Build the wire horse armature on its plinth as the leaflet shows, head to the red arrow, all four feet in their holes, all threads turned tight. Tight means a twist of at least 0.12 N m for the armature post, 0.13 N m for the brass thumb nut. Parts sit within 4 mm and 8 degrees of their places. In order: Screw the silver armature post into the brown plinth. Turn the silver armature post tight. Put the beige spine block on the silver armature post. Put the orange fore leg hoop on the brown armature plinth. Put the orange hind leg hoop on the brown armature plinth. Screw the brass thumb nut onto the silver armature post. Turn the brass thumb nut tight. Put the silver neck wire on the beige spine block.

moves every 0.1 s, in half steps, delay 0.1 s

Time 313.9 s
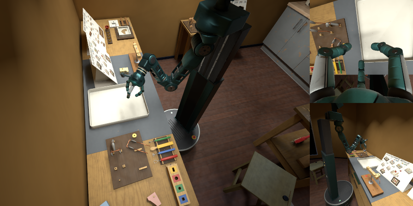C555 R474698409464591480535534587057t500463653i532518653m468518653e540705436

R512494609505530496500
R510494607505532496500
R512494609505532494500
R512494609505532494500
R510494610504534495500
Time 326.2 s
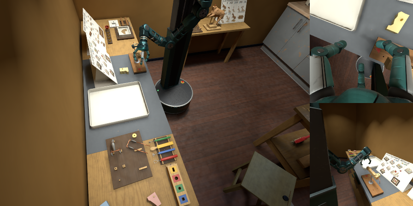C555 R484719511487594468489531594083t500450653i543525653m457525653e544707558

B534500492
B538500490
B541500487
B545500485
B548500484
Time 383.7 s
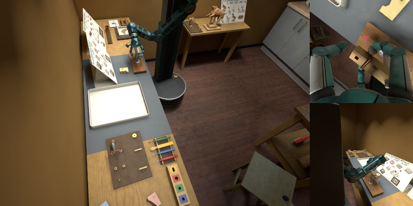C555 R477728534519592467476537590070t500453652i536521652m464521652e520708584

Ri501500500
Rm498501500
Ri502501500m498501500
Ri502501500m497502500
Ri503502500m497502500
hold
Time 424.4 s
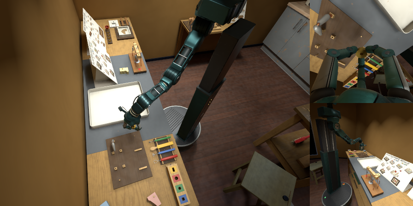C555 R480724361500600500591500541024t500480652i518510652m483510652e536671421

R500458500e500458500
R500460500e500458500
R501460502e500458500
R501456502e500458500
R500458500e500456500
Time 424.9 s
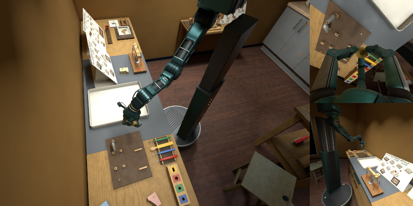C555 R480712361500600500591500541024t500480652i518510652m483510652e536660421

R500464500e499456498
R500472500e500462500
R500484500e500478500
hold
hold
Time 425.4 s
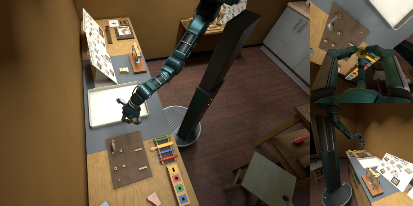C555 R480705361500600500591500541024t500480652i518510652m483510652e536649421

R500498513500502500500
R500498530500504500500
R499500556500508500500
R498500577500512500500
R496502595502514499500
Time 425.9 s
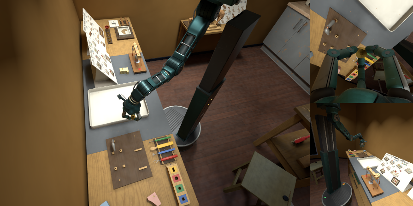C555 R479705370500600500593500537024t500480652i518510652m483510652e537655426

R497504602502516499500
R496504605500518500500
R495504606500518500500
R495504606502518499500
R496506605502520499500
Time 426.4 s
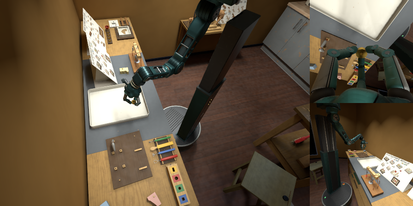C555 R478706398500600499598501521024t500480652i518510652m483510652e542669443

R496506605502522499500
R496504605502524499500
R495504606502524499500
R496504605502524499500
R496504605503526500500
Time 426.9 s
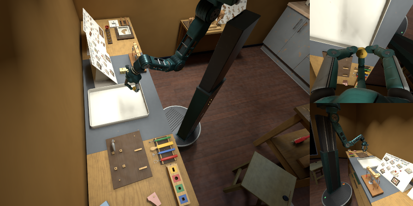C555 R477707425500600499600500502024t500480652i518510652m483510652e547676457

R498504607503526500500
R496504608500528500500
R495504606500528500500
R496504605503528500500
R496504605503530500500
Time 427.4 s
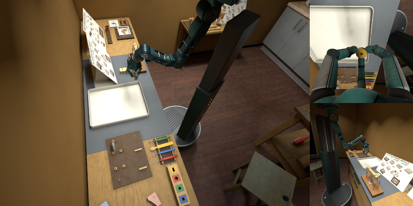C555 R476709458500600499596500474024t500480652i518510652m483510652e551679467

R496504605502530499500
R496504605502530499500
R495504606501528502500
R495504606501528502500
R496504605502528499500
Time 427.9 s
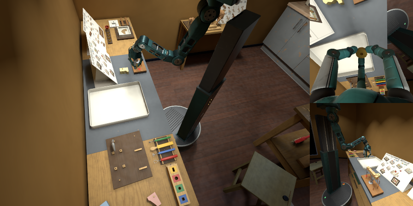C555 R475710487500600499585500448024t500480652i518510652m483510652e551679475

R496504605502528499500
R495504606503528500500
R496504608503526500500
R496502605501526502500
R496502605501524502500
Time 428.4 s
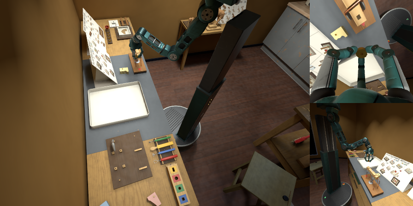C555 R474711517500600500569499427024t500480652i518510652m483510652e546677484

R496504605503522500500
R496504605503522500500
R497504600500520500500
R496502591500518500500t500507497m510495495
R496500568503514500500
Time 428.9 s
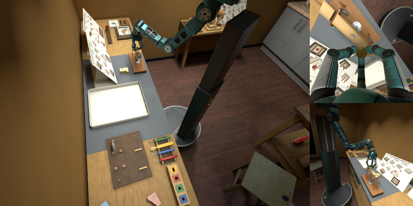C555 R473713545500600499552499415024t500480652i518510652m483510652e538671497

R500500543503508500500
R502500519
hold
hold
hold
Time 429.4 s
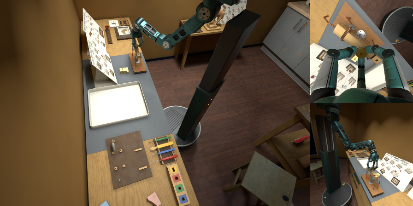C555 R473713553500600500547500412024t500480652i518510652m483510652e535667503

hold
R498502501
R496506501
R494510499500500503500
R494512499
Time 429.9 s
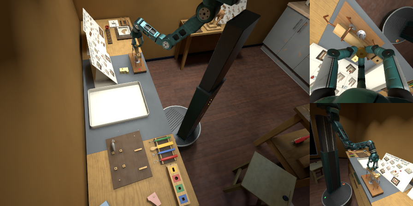C555 R472714554500600500547500412024t500480652i518510652m483510652e535667503

R499512498
R498508501
hold
hold
hold
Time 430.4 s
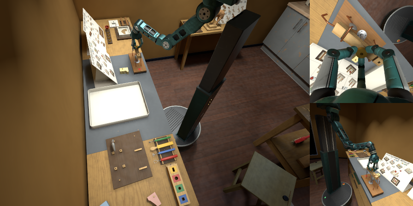C555 R472716553499600500548500412024t500480652i518510652m483510652e535667502

R500504500
R500508500
R500510500
R500508500500504500500
R498502501500524500500
R498502501497548500500
